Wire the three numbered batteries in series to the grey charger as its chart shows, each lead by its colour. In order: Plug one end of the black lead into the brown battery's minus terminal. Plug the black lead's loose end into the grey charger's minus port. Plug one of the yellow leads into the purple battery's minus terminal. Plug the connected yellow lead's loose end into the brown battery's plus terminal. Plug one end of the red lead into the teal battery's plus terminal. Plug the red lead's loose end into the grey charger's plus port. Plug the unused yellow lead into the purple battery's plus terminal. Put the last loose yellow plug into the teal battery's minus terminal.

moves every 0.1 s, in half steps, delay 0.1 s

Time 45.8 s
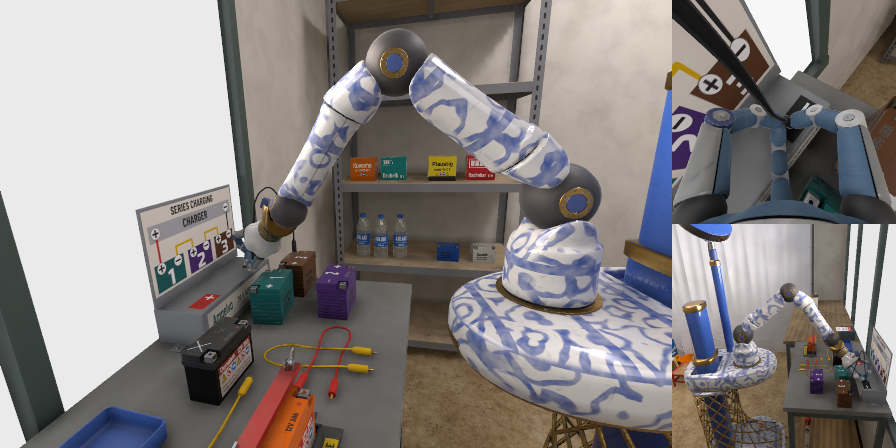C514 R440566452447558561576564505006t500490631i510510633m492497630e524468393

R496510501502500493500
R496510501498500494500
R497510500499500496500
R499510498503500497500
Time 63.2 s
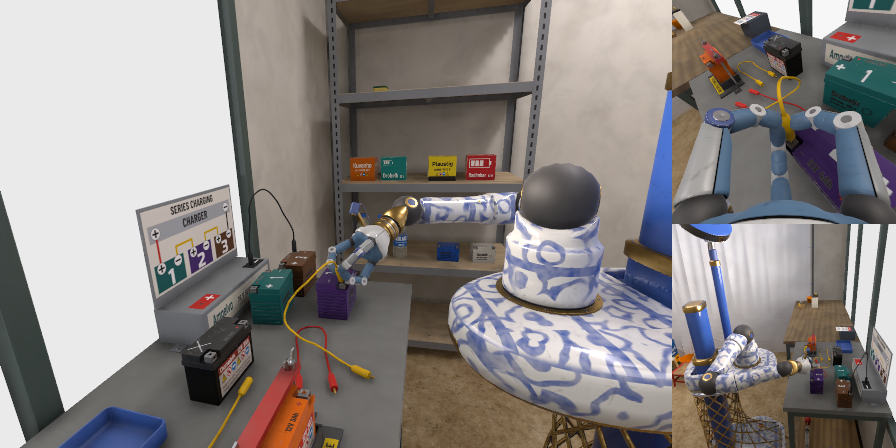C514 R496564414430536438469563571006t500489632i508511633m491497630e621544461

hold
hold
hold
hold
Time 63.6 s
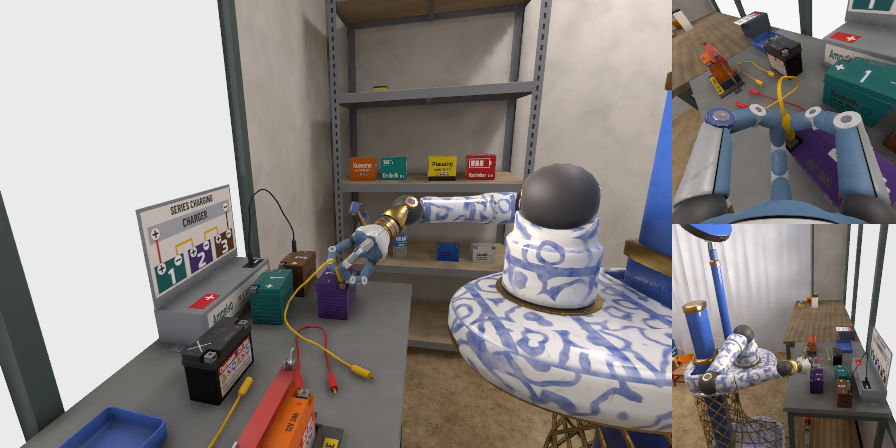C514 R497564414430536438470563571006t500489631i508511633m491497630e621544461

hold
R501502502
R504502502497500500500
R505502503t500510493m514501491
R507502505499502498500
R507502505497502497500
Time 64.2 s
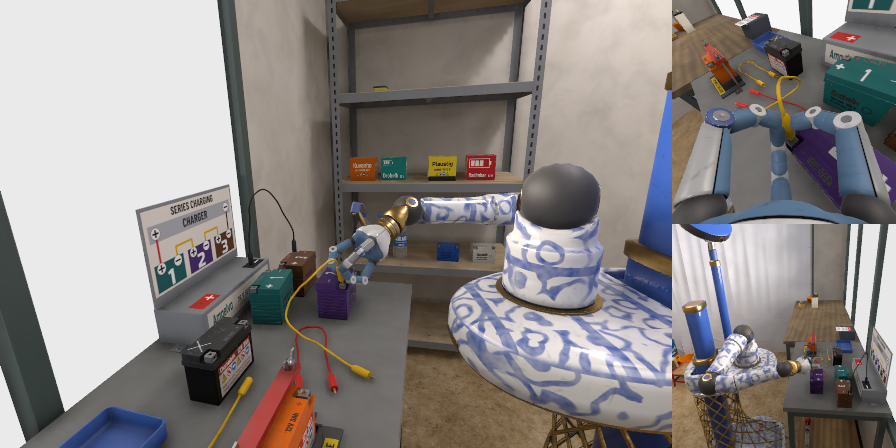C514 R497564414430535438470564570006t500489631i508511633m491497630e622545460

R508502506
R508502506497502497500
R507502505497502497500
R505504503
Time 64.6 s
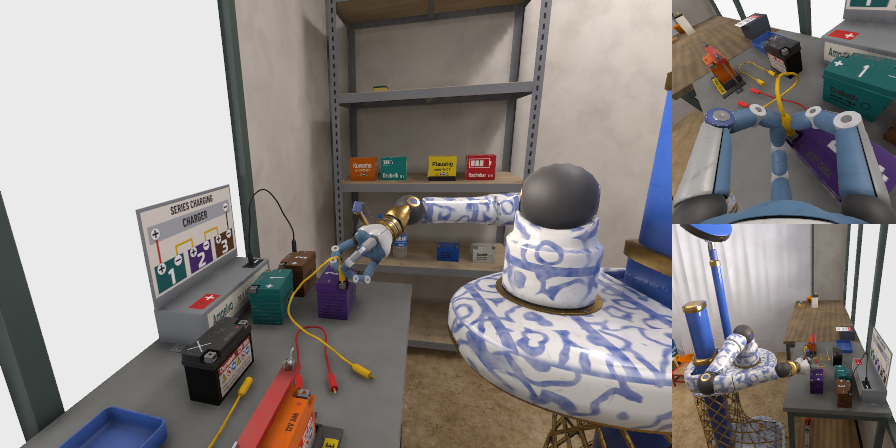C514 R498564415430535438471565570006t500489631i508511634m491497630e623545460

R504504502499500498500
Ri484485485m514500491
hold
hold
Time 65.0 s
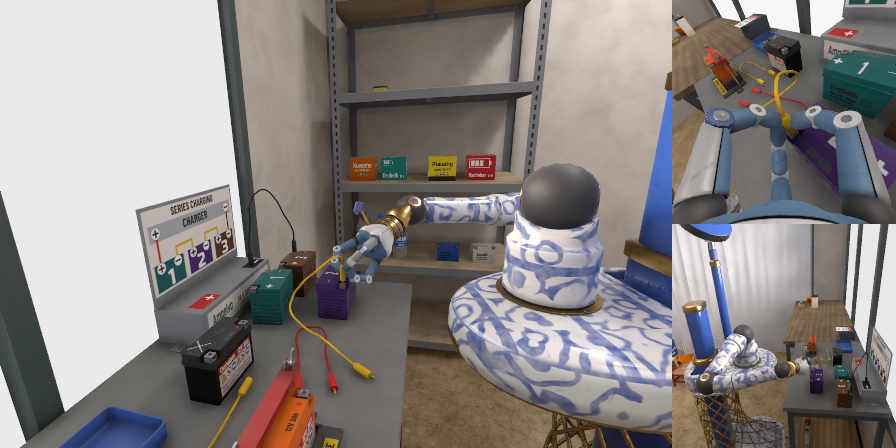C514 R499564415430535438472566569006t500489631i509511634m491497630e624545459

R500504500t500515489i479482477m519496484
R500506500t500517486i476481472m522495480
R499508498502500499500i475481471m523494479
R500508497502500496500t500518486
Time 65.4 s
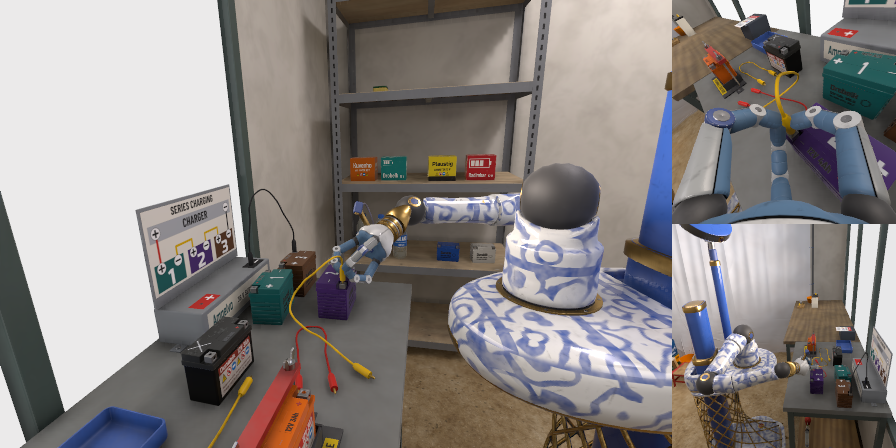C514 R499564415430535438472566569006t500489631i508510633m492497630e624545459

R500508497503500497500t500517486
R503508497503500503500
R503508497498500504500
R503508500494500502500
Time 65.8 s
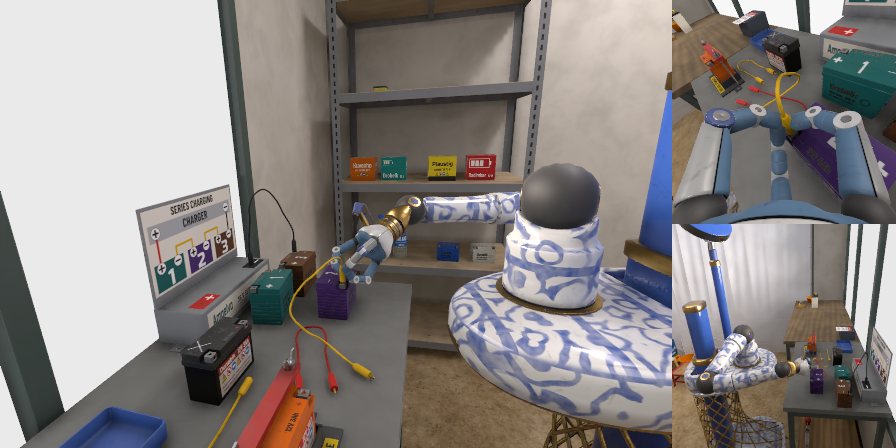C514 R499564415430536439472565571006t500490631i508511633m492497630e624544460

R501510502493500498500
R500510500495500494500
R499508498499500493500
R499508498503500497500
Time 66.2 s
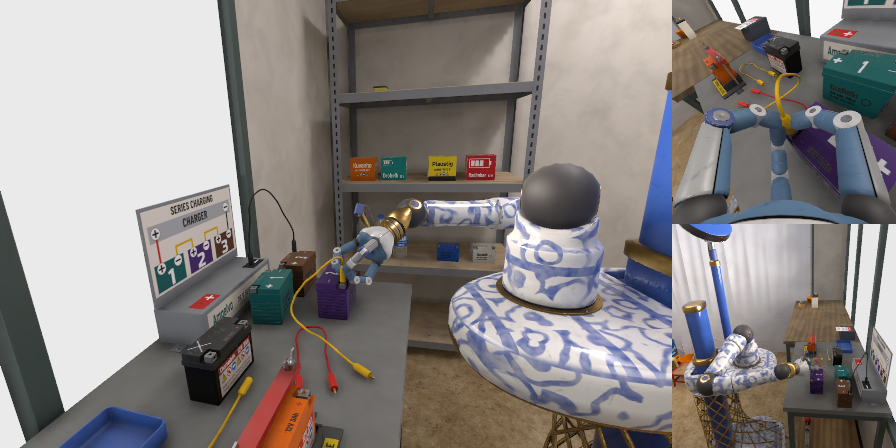C514 R499565416429534438472567568006t500489631i509510633m492497630e624546459

R500510497i476481473m523495478
hold
hold
hold
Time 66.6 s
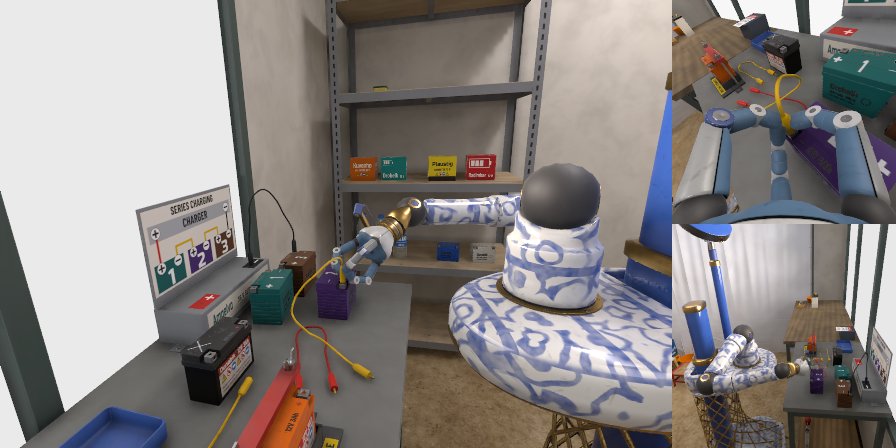C514 R499565415430535438472566570006t500489631i509510633m492497630e624545459

hold
hold
hold
hold
R500506497499500496500
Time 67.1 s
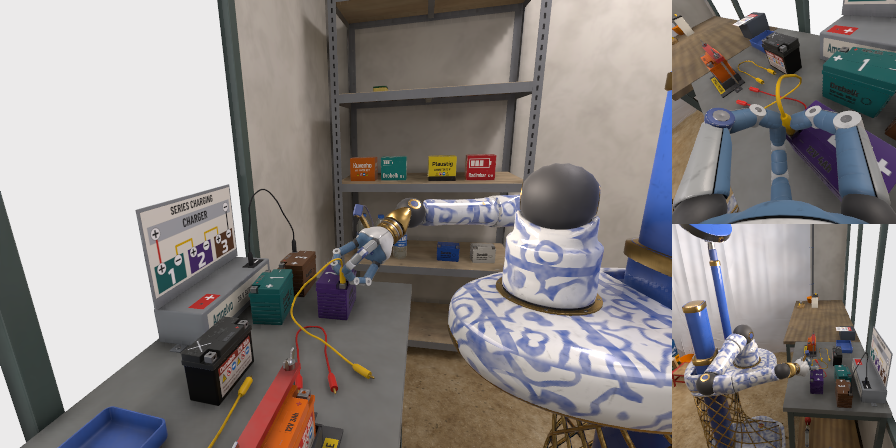C514 R499565415430535438472566570006t500489631i508510633m492497630e624545459

R499508498502500493500
R500510497505500496500
R502508496504498502500
R503508497501498504500
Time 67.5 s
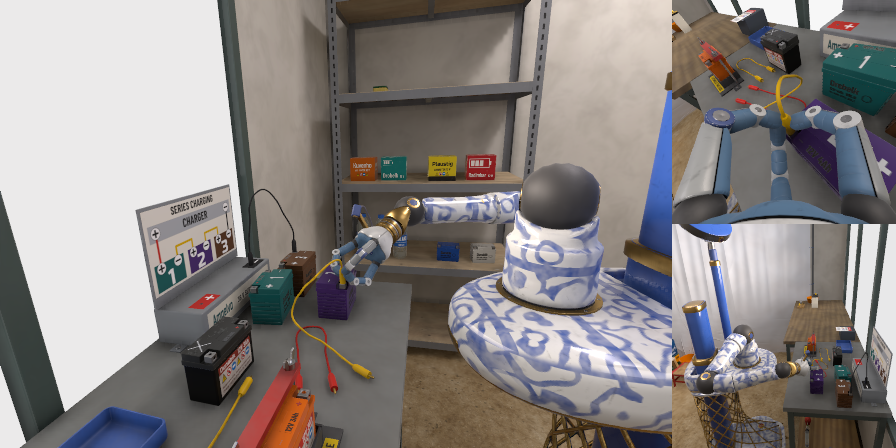C514 R499566415430538439474566571006t500489631i508510633m492497630e623543460

R502510499498500507500
R502510499494500505500
R503510500490500500500
R502510499491498495500
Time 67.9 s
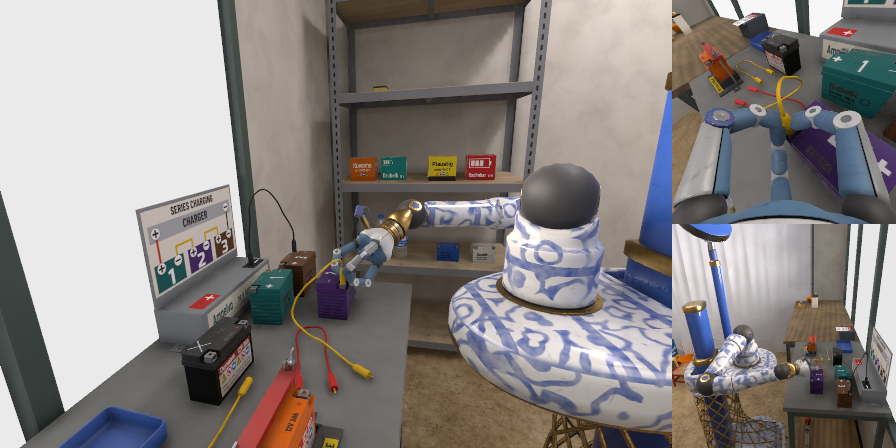C514 R499566416429534439471565570006t500489631i508510633m492497630e624547458

R499510496494498492500
R499510493498498491500
R499510493502500490500
R500512490506500492500
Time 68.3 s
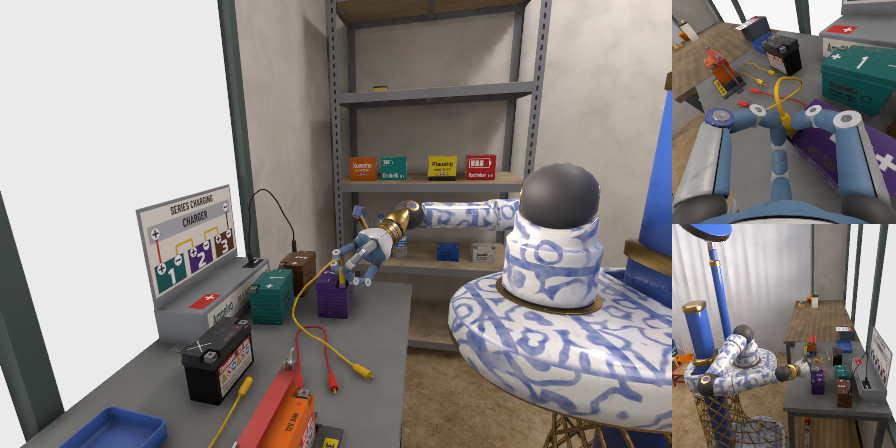C514 R499566417430534437473569567005t500490631i509510633m492497630e623547459

R500512487507500496500
R501512489
R502510490498498504500
R501510492495498504500
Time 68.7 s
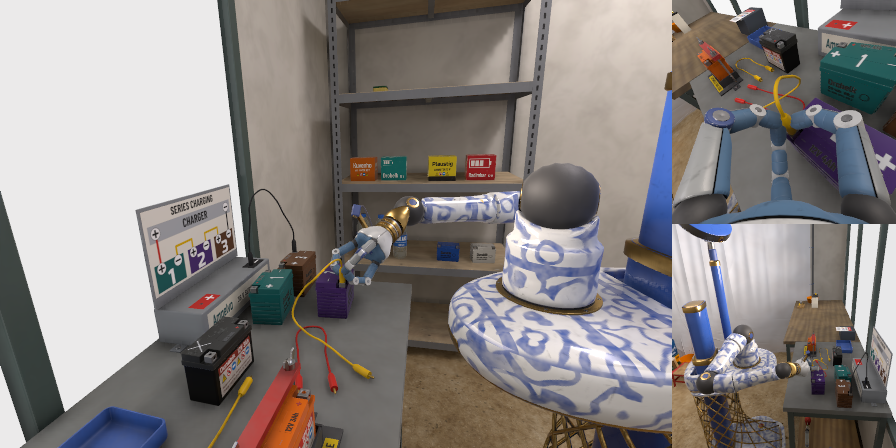C514 R499566416431538439475566570005t500490631i510510633m492497630e623543460

R501510492
hold
hold
hold
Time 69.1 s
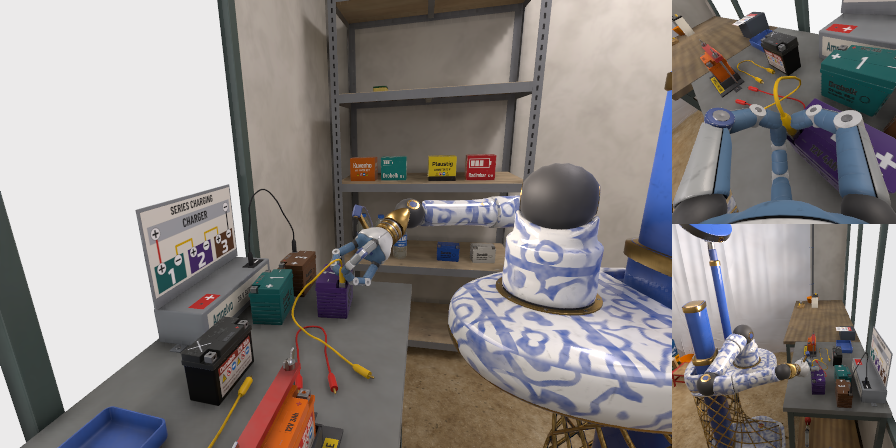C514 R499566416430536438473567569005t500490631i510510633m492497630e623546459

R501512492
hold
hold
hold
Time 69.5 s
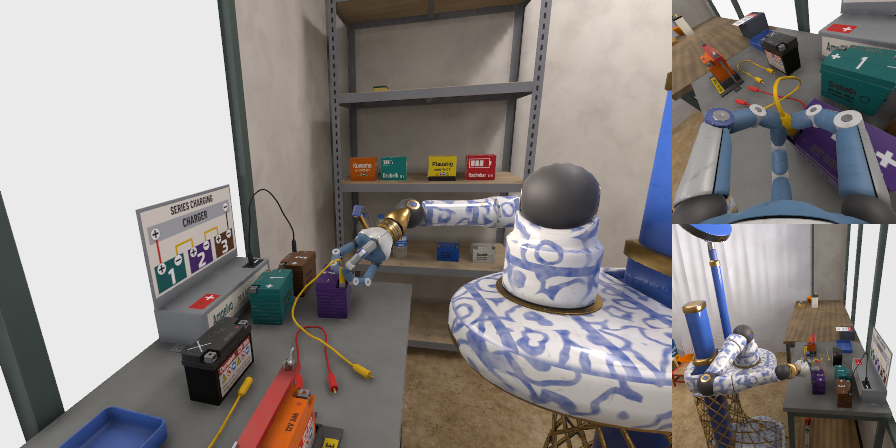C514 R499566416430535438473567569005t500490631i510510633m492497630e623546459

hold
hold
hold
hold
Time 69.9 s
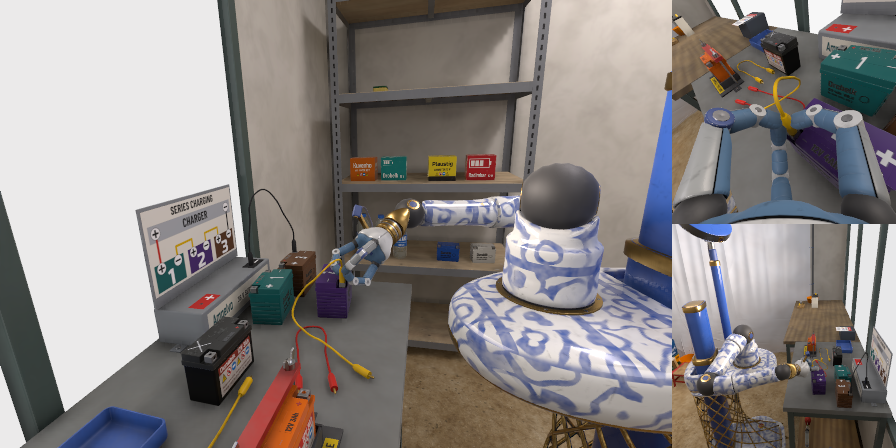C514 R499566417430535438473567569005t500490631i510510633m493497630e623546459

hold
hold
hold
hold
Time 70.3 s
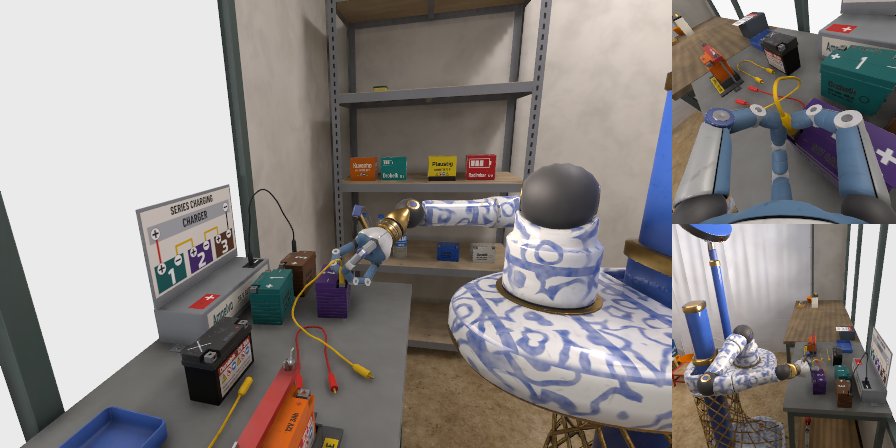C514 R499566417430535438473567569005t500490631i510510633m493497630e623546459

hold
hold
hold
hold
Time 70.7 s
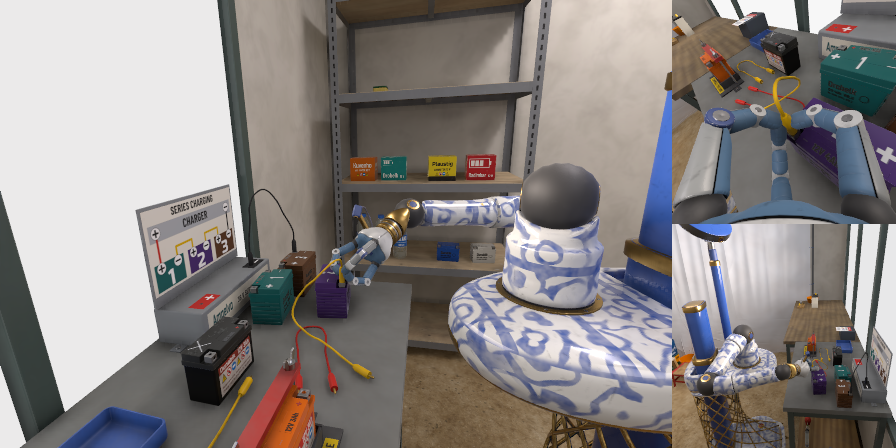C514 R498566417430535438473567569005t500490631i510510633m493497630e623546459

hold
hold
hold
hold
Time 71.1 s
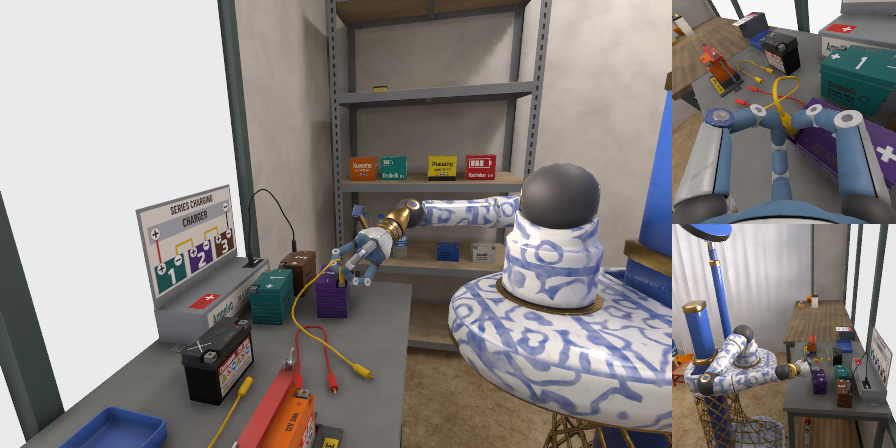C514 R498566417430535438473567569005t500490631i510510633m493497630e623546459

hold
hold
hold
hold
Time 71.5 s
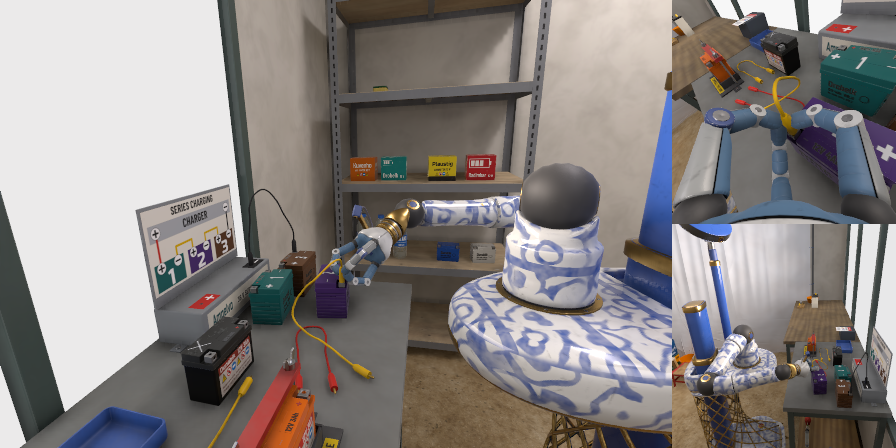C514 R498566416430535438473567569005t500490631i510510633m493497630e623546459

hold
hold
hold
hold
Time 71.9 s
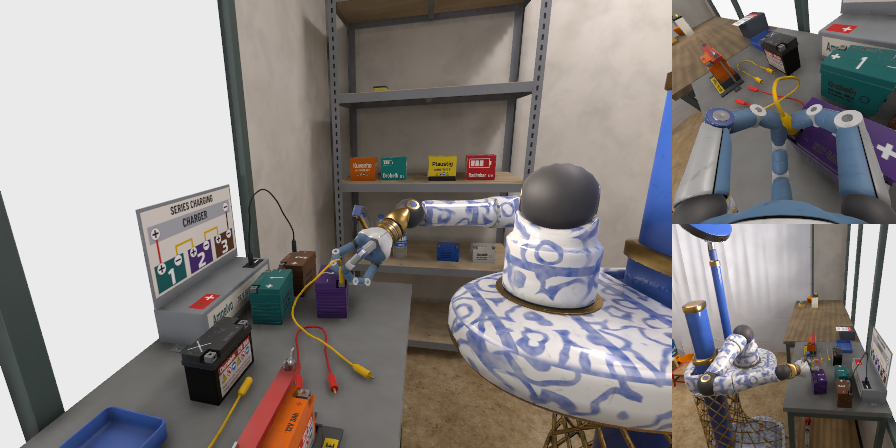C514 R498566416430535438473567569005t500490631i510510633m493497630e623546459

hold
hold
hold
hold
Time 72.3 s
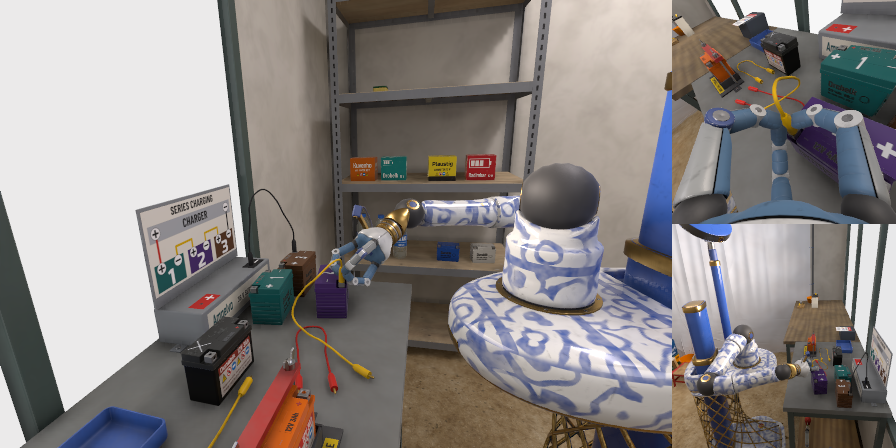C514 R498566416430535438473567569005t500490630i510510633m493497630e623546459

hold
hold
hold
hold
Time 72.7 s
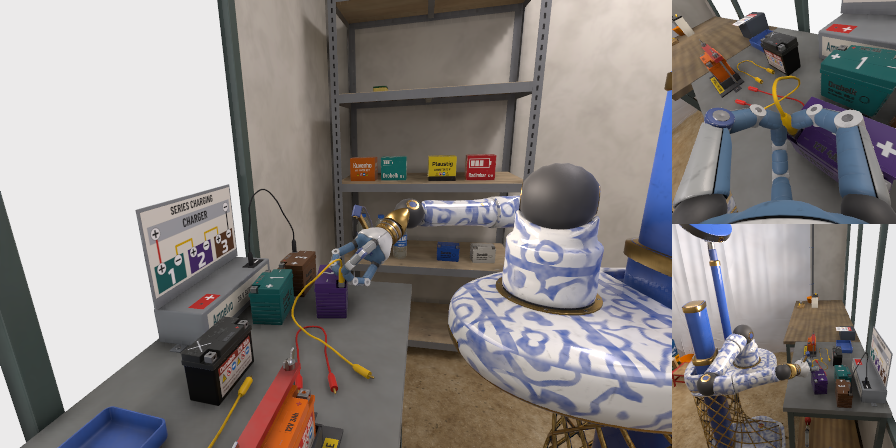C514 R498566416430535438473567569005t500490630i510510633m493497630e623546459

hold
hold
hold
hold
